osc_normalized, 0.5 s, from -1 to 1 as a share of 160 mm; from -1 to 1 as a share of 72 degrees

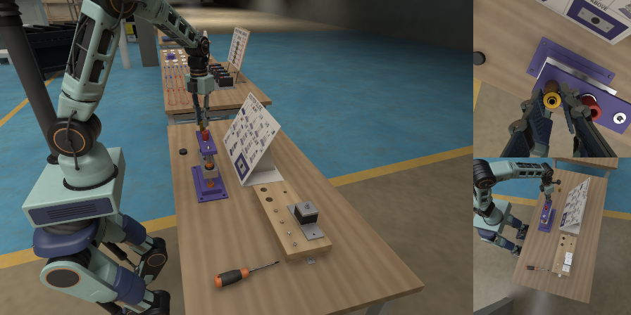R 404 241 260, 0 0 -100, 66 -75 0, 23. Base. Camera 278 -740 699, 22 82 -53, 96 -26 0

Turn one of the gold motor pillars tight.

[0.000, 0.000, 0.000, 0.002, 0.001, -0.826, 0.84, 0.000, 0.000, 0.000]
